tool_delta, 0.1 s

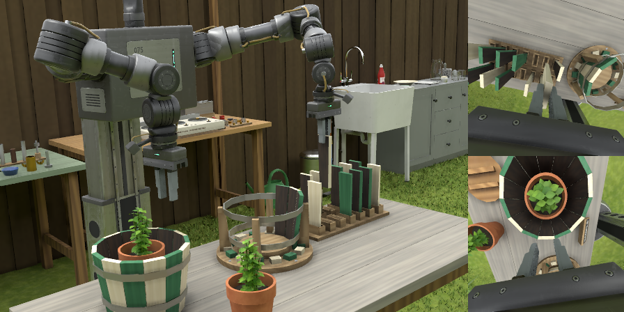R -182 407 1418, 1 100 0, -76 1 66, 30. L 271 370 1853, 0 100 0, -77 0 -64, 11. Base. Camera 684, -1 22 98, 100 4 0

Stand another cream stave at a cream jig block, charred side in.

R500500500 L490527455500500489489 B500500500
